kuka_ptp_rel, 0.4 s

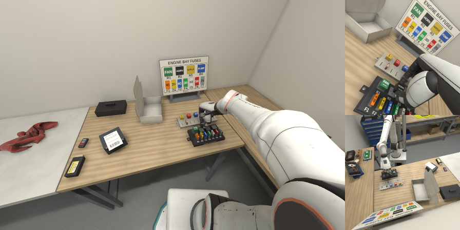R joints 12 -15 131 19 37 -56, 513 -17 106, 1 -1 -100, 97 25 1, 10, tips 21 42 176, 22 84 178, 10 64 90, -14 60 80, -31 59 72. Torso joints 430. Base. Camera 22 159 641, 72 2 -69, 3 -100 0

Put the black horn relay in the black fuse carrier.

PTP_REL {A1 0.22, A2 0.46, A3 0.99, A4 2.17, A5 -1.27, A6 -1.92}
GRIP(0.0)
